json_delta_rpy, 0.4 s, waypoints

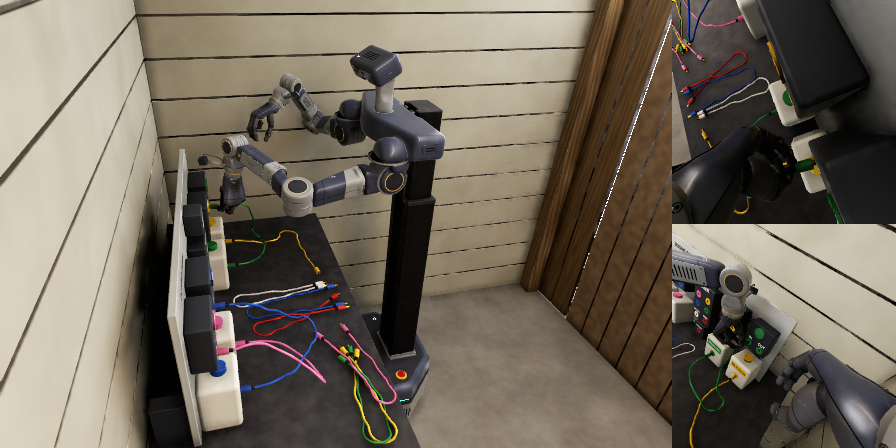R 423 -230 387, 16 23 -96, 94 27 22, 24, tips 15 28 124, 23 66 125, 7 67 125, -10 40 66, -21 39 60. L 589 -14 229, 28 -59 -76, 12 -76 64, 0, tips 15 -41 122, 28 -54 124, 4 -56 124, -10 -42 56, -22 -41 51. Base. Camera 581 1481 1014, -22 -83 -51, -97 25 2

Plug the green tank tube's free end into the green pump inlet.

{"right": {"position": {"x": 0.3, "y": 0.2, "z": -0.1}, "rotation": {"roll": -0.1, "pitch": 0.5, "yaw": 0.0}, "grip": 0.24, "thumb": {"thumb_x": 0.1, "thumb_y": 0.3, "thumb_z": 0.0}, "index": {"index_x": 0.0, "index_y": -0.9, "index_z": 0.0}, "middle": {"middle_x": -0.1, "middle_y": -0.9, "middle_z": -0.1}, "ring": {"ring_x": 0.0, "ring_y": -0.2, "ring_z": -0.5}, "little": {"little_x": 0.2, "little_y": 0.0, "little_z": 0.1}}, "left": {"position": {"x": 26.1, "y": 2.4, "z": 3.4}, "rotation": {"roll": -0.1, "pitch": -0.4, "yaw": 0.0}, "grip": 0.01, "thumb": {"thumb_x": 5.8, "thumb_y": -36.9, "thumb_z": -21.9}, "index": {"index_x": -8.9, "index_y": 17.5, "index_z": -8.5}, "middle": {"middle_x": 0.1, "middle_y": 21.2, "middle_z": -11.0}, "ring": {"ring_x": 0.5, "ring_y": 0.5, "ring_z": 0.2}, "little": {"little_x": 0.4, "little_y": 0.0, "little_z": -0.1}}, "base": {"forward": 0.2, "left": -0.1, "turn_left": 0.0}}
